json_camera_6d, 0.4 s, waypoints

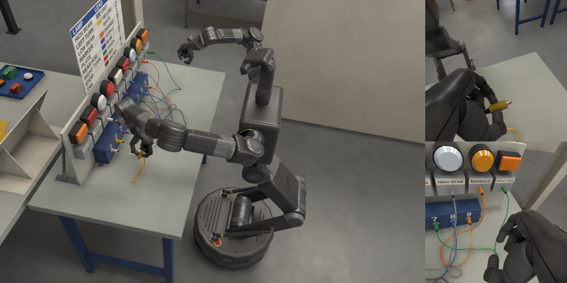R -156 -419 1767, -34 79 52, -63 -60 49, 11, tips 18 29 106, 18 66 107, 7 44 74, -10 40 66, -21 39 60. L -311 67 1444, -25 91 35, -97 -25 -3, 2, tips 18 -34 106, 19 -57 107, 7 -45 63, -10 -43 56, -22 -42 51. Base. Camera 1299, 8 -68 -73
{"right": {"position": [-0.156, -0.419, 1.767], "rotation": [-0.697, 0.163, -0.699, -0.634, -0.597, 0.492], "gripper": 0.011, "thumb": [0.018, 0.029, 0.106], "index": [0.018, 0.066, 0.107], "middle": [0.007, 0.044, 0.074], "ring": [-0.010, 0.040, 0.066], "little": [-0.021, 0.039, 0.060]}, "left": {"position": [-0.311, 0.067, 1.444], "rotation": [-0.064, 0.342, -0.938, -0.967, -0.253, -0.026], "gripper": 0.002, "thumb": [0.018, -0.034, 0.106], "index": [0.019, -0.057, 0.107], "middle": [0.007, -0.045, 0.063], "ring": [-0.010, -0.043, 0.056], "little": [-0.022, -0.042, 0.051]}, "base": [0.000, 0.000, 0.000]}

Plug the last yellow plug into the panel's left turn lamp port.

{"right": {"position": [-0.156, -0.419, 1.767], "rotation": [-0.701, 0.159, -0.696, -0.628, -0.601, 0.495], "gripper": 0.012, "thumb": [0.018, 0.028, 0.106], "index": [0.018, 0.066, 0.107], "middle": [0.007, 0.044, 0.073], "ring": [-0.010, 0.040, 0.065], "little": [-0.021, 0.040, 0.059]}, "left": {"position": [-0.346, 0.048, 1.424], "rotation": [-0.451, 0.223, -0.864, -0.774, -0.580, 0.255], "gripper": 0.000, "thumb": [0.019, -0.043, 0.101], "index": [0.021, -0.048, 0.103], "middle": [0.007, -0.045, 0.063], "ring": [-0.010, -0.044, 0.055], "little": [-0.021, -0.041, 0.051]}, "base": [0.000, 0.000, 0.000]}
